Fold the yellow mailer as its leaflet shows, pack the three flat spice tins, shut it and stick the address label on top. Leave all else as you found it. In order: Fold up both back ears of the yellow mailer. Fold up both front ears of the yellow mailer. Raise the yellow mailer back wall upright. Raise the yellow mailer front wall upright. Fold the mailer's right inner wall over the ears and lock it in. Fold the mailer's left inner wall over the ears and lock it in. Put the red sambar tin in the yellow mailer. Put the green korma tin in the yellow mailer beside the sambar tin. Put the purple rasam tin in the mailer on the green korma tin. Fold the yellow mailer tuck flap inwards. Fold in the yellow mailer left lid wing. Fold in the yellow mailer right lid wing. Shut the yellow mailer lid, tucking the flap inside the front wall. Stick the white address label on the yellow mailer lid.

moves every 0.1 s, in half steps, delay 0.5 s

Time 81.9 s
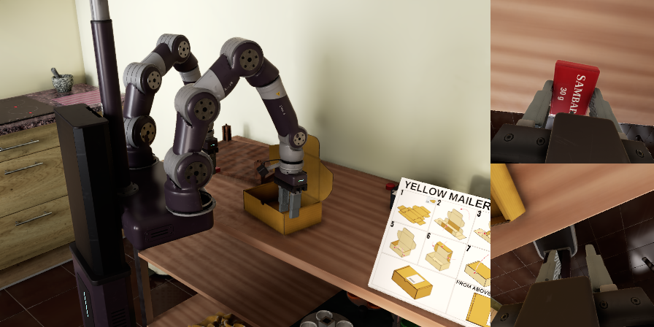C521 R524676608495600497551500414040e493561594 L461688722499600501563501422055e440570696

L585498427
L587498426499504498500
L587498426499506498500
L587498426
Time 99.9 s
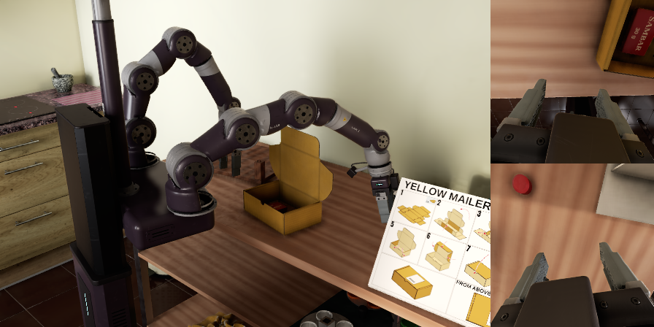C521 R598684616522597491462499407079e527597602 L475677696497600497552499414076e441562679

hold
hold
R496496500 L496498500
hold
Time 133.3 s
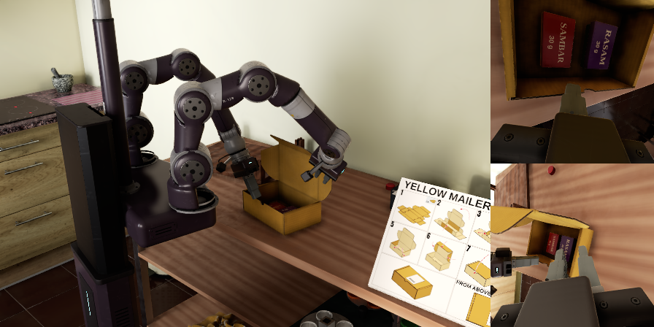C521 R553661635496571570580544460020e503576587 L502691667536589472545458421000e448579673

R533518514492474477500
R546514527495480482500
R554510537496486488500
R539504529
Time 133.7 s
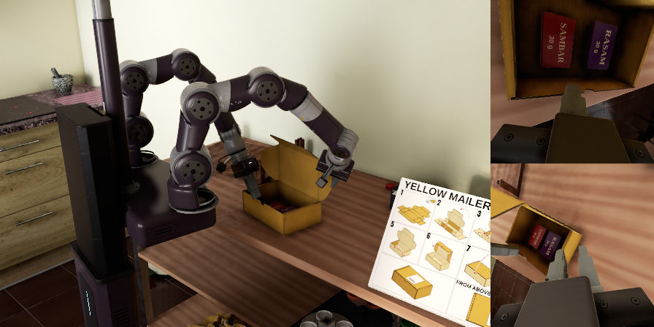C521 R558665636494576565593528476020e508580589 L502691667536589472545458421000e448579673

R516500512498498496500
hold
hold
hold
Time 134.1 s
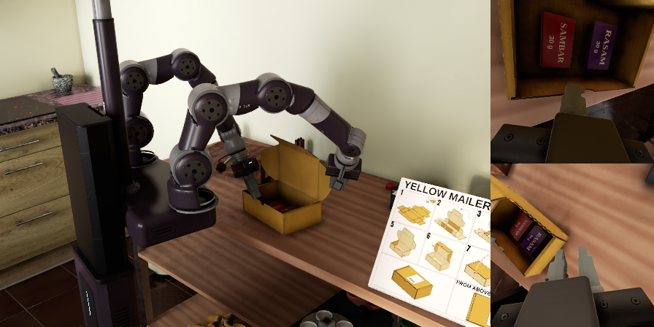C521 R564669639494580560598515490020e512584592 L502691667536589472545458421000e448579673

hold
R499498503
hold
hold
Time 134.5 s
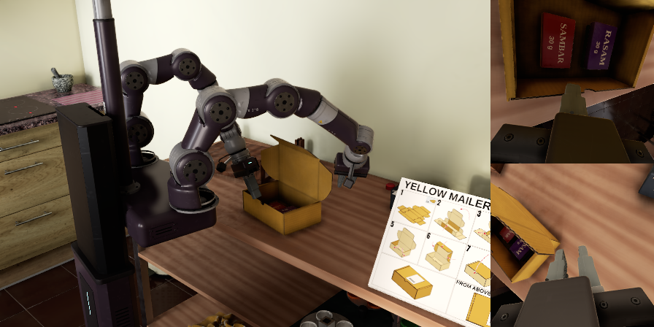C521 R569669643494581558599512494020e516587594 L502691667536589472545458421000e448579673

hold
R490500515500500500480e501492506 Le504510500
R482500526
R478500526
R477500517
R470500500
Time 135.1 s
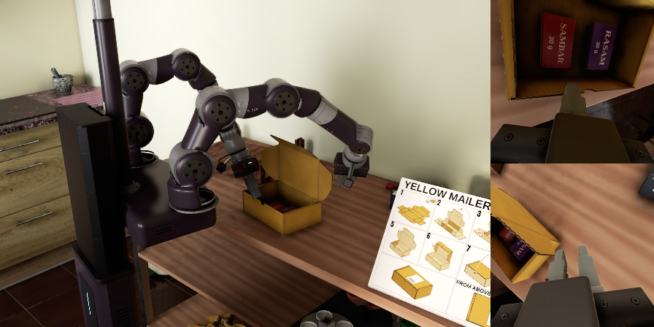C521 R570669643494581559599512494020e516587595 L502691667536589472545458421000e448579673

R465500485
R461502478
R459504479501500502500
R458504486
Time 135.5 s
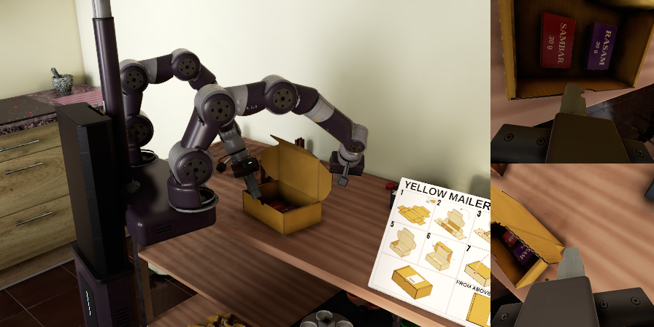C521 R566670647494581559599512494000e514585597 L502691667536589472545458421000e448579673

R459506492
R457512500
R455516506
R457514512
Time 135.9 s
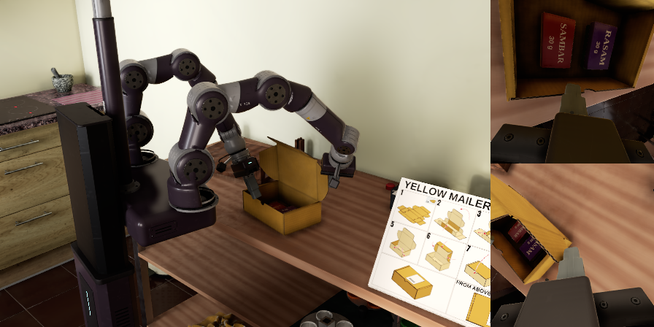C521 R558670644495580559599512493000e509582594 L502691667536589472545458421000e448579673

R458510516
R461508521
R465506523
R472506524
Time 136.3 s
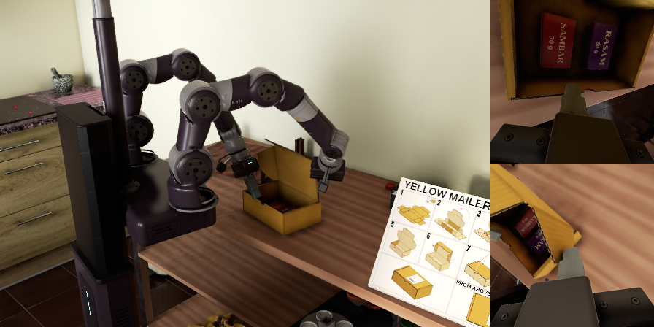C521 R550672643494580559599512493000e504580594 L502691667536589473545458421000e448579673

R477506524
R482504526
R489500522 L495508503
R501496502500500500500 L489482513
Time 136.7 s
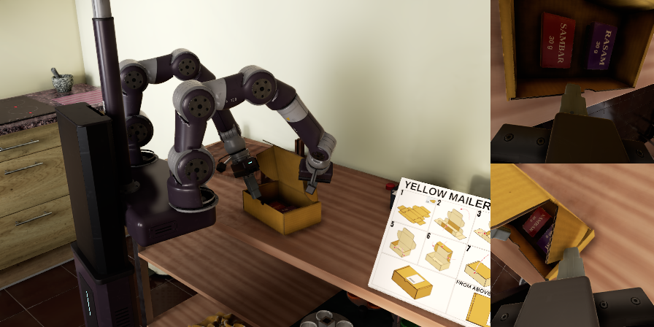C521 R543674646494580559599512493000e501579595 L502691667536589473545458421000e448579673

R515494478 L484452529
R528492467 L482442560501498497500
R537490467 L481450583500498496500
R544490467499506503500 L482458596497498495500
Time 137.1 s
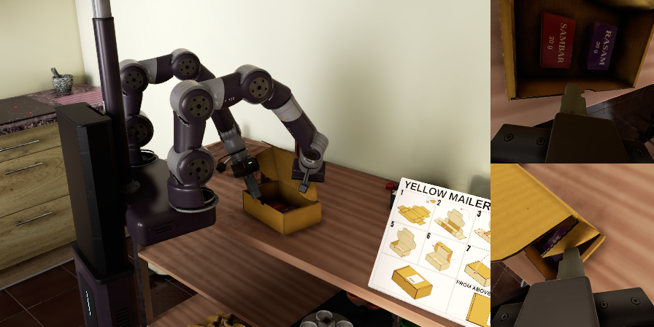C521 R539675651494580559599512493000e499579597 L502691667536589472545458421000e448579673

R549494469498512508500 L483460598497498495500
R538494482496520514500 L483462600500498496500
R523490497494526519500 L490462599500498496500
R512488505494530522500 L516464589500498496500
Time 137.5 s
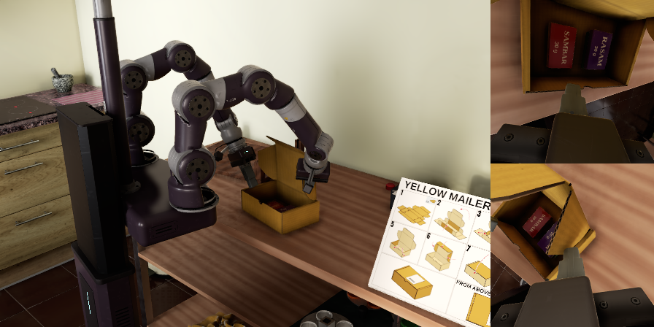C521 R544674646494580559599513493000e501579595 L499681678537589473545457422000e443572678

R508490507494532522500 L549470578500498496500
R511490508494532522500 L576476566500498496500
R515490506494530522500 L584482550498498496500
R514490504494530522500 L556488529500498496500
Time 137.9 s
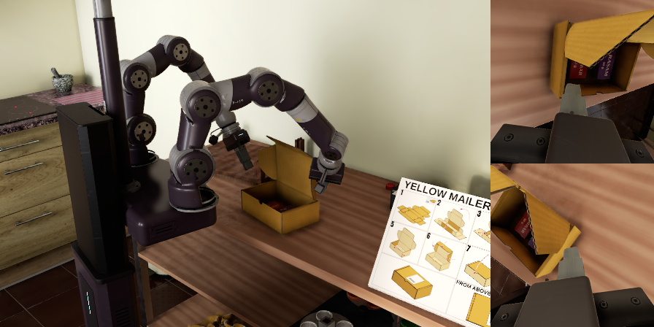C521 R552672642494581558596522480000e506579594 L496673699541587472544454423000e438570687

R511490503494530522500
R507488505494532522500
R507488505494532522500
R513488507494530522500 L497498499500500500500
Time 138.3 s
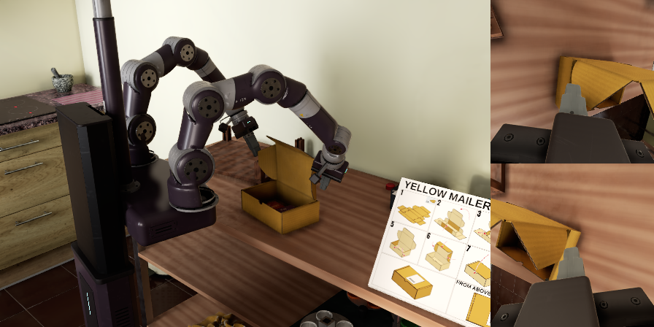C521 R554670643494583556586533461000e507579595 L508669711543586471544452424000e443572693

R513490507495528521500
R507494505498518513500
R500498500
L497498499
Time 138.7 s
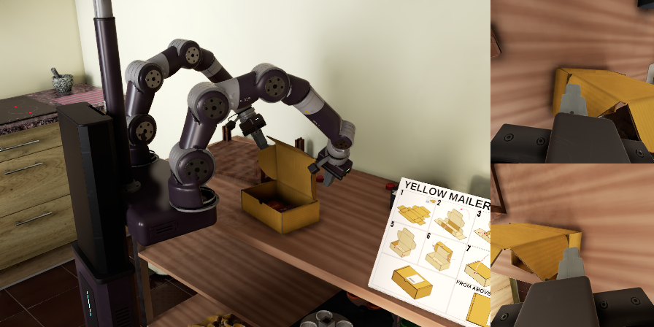C521 R557668644492584553566544439000e509578597 L512667714545585472544452424000e446575695

hold
R499498498500500500500
hold
R491498512 L504498491e500510496
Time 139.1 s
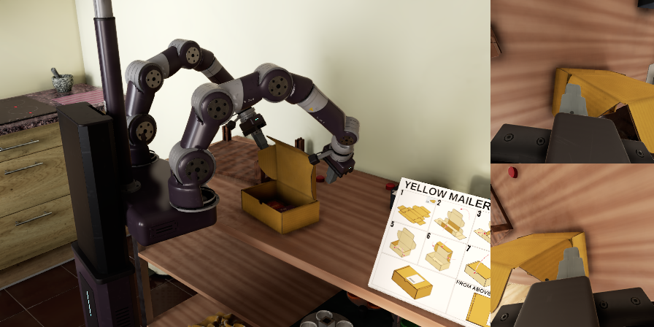C521 R559667646491585552552549430000e511578597 L513668714544585471544452425000e446575695

R474498537498500501500 L511498478498500501500e505510488
R465498549497500504500 L517498468e510506485
R468496547 L522496465498500501500e515500485
R475500534 L520500466e515500485
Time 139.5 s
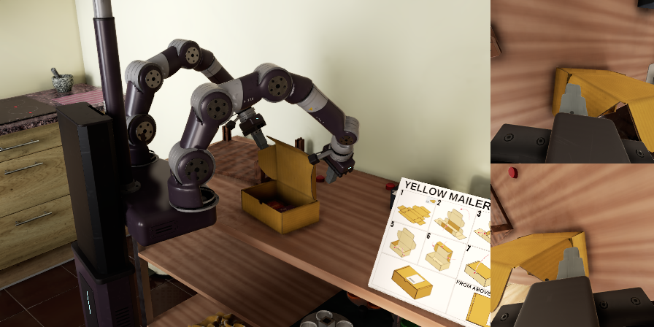C521 R559667645491585552552549430000e511578597 L513668714544585471544452425000e446575695

R483500523 L515498474e509500488
R486498517 L510498481e507500492
R485498515 L508498482e507502492
R489500513 L507500487e506502494
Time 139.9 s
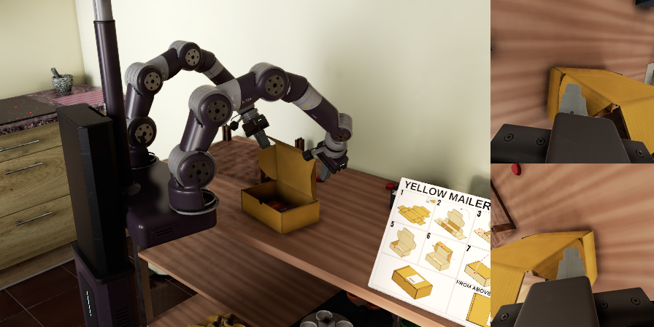C521 R555667653490585551551549429000e509578600 L516667709544585471545451425000e447576693

R493502508 L504502491e505504497
R488504504506500494500 L499504489503500494500e500498496
R481506499512500484500e492498498 L490506482509502484500e483494484
R475508495515498481500e469492485 L484508479512502480500e486496487
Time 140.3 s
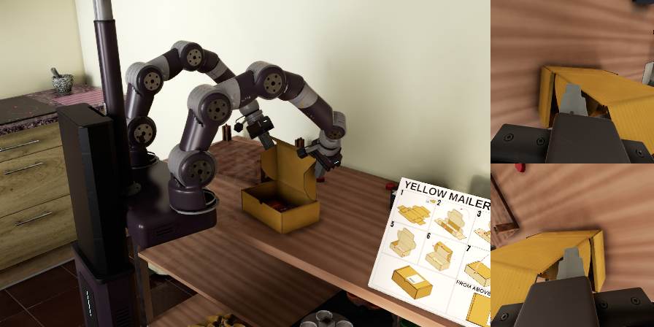C521 R552667658490585551551549429000e507578603 L519668704543585471545451425000e449576690

R477508494513500482500 L484508479510502481500
R479510495512500484500 L488508482511500483500
R480510497512498484500 L490508482509502484500
R476514493509498488500 L484512479507502487500
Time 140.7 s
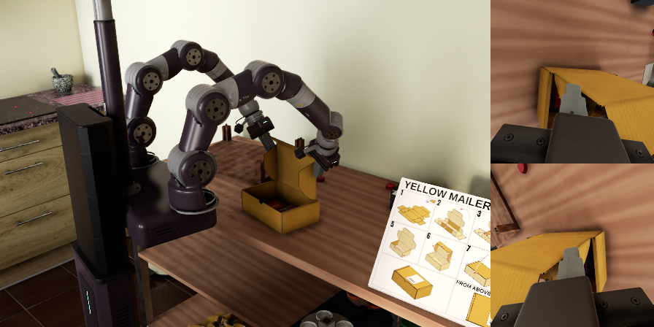C521 R550667658495584554554548431000e504576603 L519668703548584474543452423000e447574688

R469518489 L480516475
R463522486 L473520471499502498500
R462526484 L472524470
R462530484 L472528470
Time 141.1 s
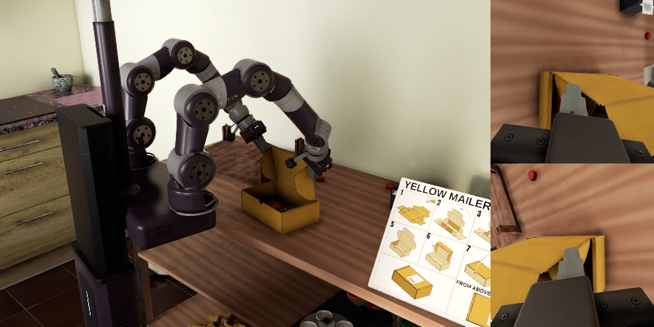C521 R547668656505580560560546434000e499575599 L516668701558579481537454419000e443573685

R463534486 L474532469
R464536488 L476536472
R467540489 L479540473e505518502
R469544489 L481544474
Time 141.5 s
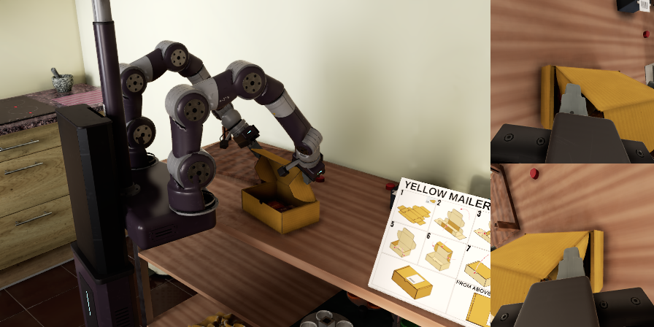C521 R542670653509577563562545436000e495576597 L510671698562577484535455418000e438574682

R471548493 L482548476
R478538496 L488536482
R483520498 L494520485
R491506496 L494504494
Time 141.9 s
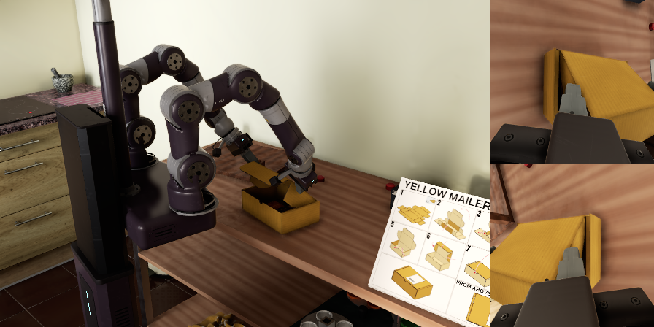C521 R536677648509578562562545435000e492579595 L504678694561577484535455418000e436577680

R501498488 L488498504
R513492477 L484490520
R526482468 L479480536
R525480471 L483480536
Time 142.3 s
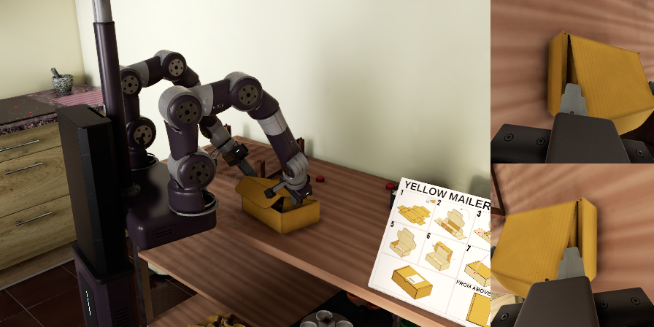C521 R533684646509578562562545435000e492582595 L501685692561577484535455418000e436581681

R514488483 L490490519
hold
hold
hold
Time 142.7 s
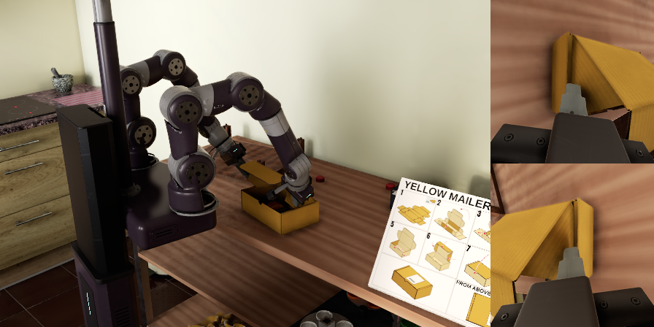C521 R535684643507577563562546436000e493582593 L499684695561577482534454418000e435581682

hold
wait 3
R485490492502500499500 L517488507490498510500
R475484486504498498500 L533480514479496520500
R471482484e484474491 L540478519475496525500e534488525
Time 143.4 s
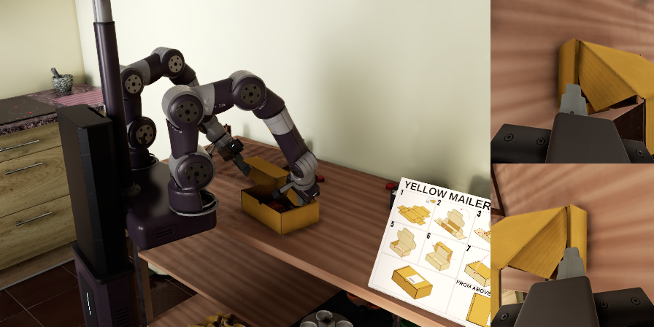C521 R537682640507578563562546436000e494581591 L497682698561577482534454418000e434579684

R469482485502498499500 L540478519474494523500
R467480486501498497500 L540478519474494523500
R467480486501496497500 L541478517475494525500
R469480485 L542476511475494525500
R471480484502498499500 L547476499476494522500
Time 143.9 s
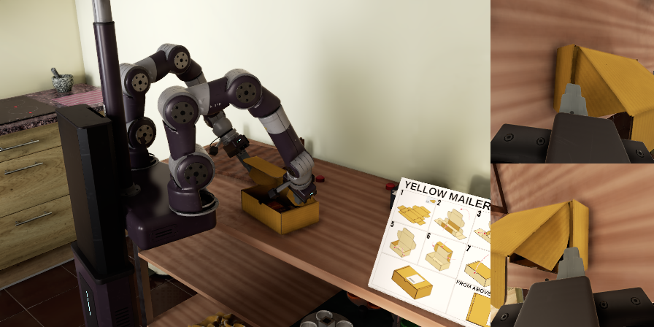C521 R534679638508577564563546437000e491578590 L503679701552581474542449425000e440577689

R469480485502498499500e483492493 L553484467483496516500e552504504
R469482485502496499500 L557492433
R468480483 L557496412498498501500
R470482482502498499500 L555498409
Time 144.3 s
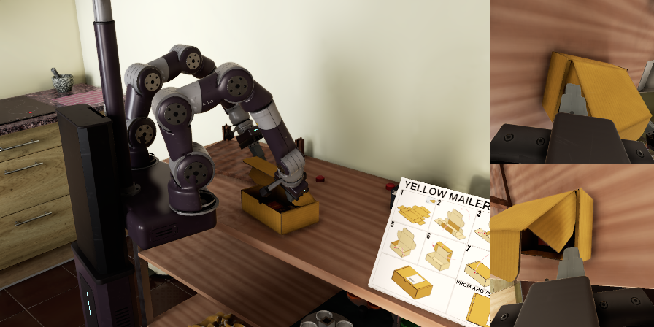C521 R527675635508576564564545438000e485574587 L512675704538583461554445436000e450580695

R469480485502498499500 L555498409
R470480487502498499500 L550500416
R470480487502498499500 L523504442
R466482491502496499500 L495512469
